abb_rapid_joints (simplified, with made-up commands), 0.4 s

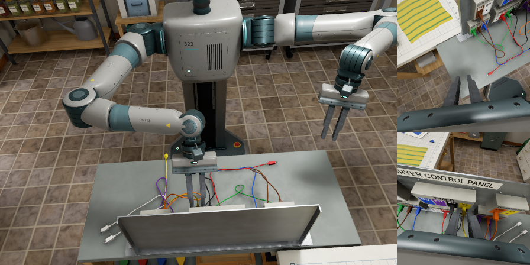R joints 96 23 -91 103 60 -84 81, 724 -54 170, 58 0 -82, 0 -100 0, 22. L joints 124 73 -108 122 98 -82 28, 528 390 226, 29 -11 -95, -34 -94 0, 22. Torso joints 687. Base. Camera 1129 -25 1002, -64 -1 -77, 4 100 -5
T_ROB_R: MoveAbsJ [95.6,23.4,-91.1,102.6,60.3,-83.7,81.3], v10, fine, tool0;
T_ROB_R: g_MoveTo 21.8;
T_ROB_L: MoveAbsJ [124.4,73.5,-108.0,121.7,97.6,-81.8,27.8], v10, fine, tool0;
T_ROB_L: g_MoveTo 21.8;
Set_torso [687.4];
Set_base [0.0,0.0,0.0];

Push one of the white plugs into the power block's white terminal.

T_ROB_R: MoveAbsJ [95.7,23.4,-91.0,102.5,60.9,-84.0,81.0], v10, fine, tool0;
T_ROB_L: MoveAbsJ [124.4,73.4,-108.1,121.6,97.6,-81.7,27.8], v10, fine, tool0;
Set_base [-0.6,0.0,0.0];
